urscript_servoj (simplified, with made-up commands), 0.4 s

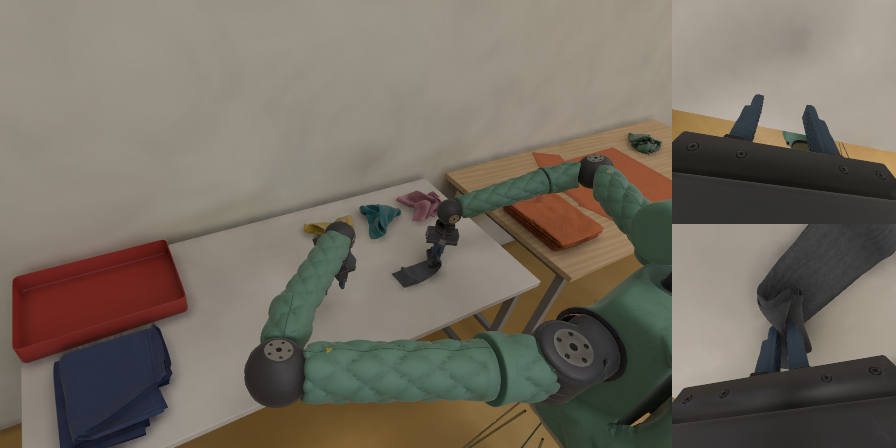R joints 89 33 -110 105 83 -71 -75, 719 -72 856, 0 -1 -100, 53 85 -1, 9. L joints 100 72 -110 119 87 -79 48, 642 420 973, 0 0 -100, 2 -100 0, 50. Torso joints 712. Base. Camera -117 912 1990, 65 -41 -65, -47 -88 9
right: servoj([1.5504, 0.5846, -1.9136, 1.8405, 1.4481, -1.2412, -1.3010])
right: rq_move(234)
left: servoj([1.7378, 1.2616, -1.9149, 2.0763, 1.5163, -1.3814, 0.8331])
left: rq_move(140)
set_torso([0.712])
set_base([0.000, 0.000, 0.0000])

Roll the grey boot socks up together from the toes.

right: servoj([1.6151, 0.4677, -1.9615, 1.7775, 1.5451, -1.4120, -1.4755])
right: rq_move(242)
left: servoj([1.7987, 1.2576, -1.9680, 2.0794, 1.5350, -1.3762, 0.8333])
set_torso([0.703])
set_base([0.000, 0.000, 0.0002])
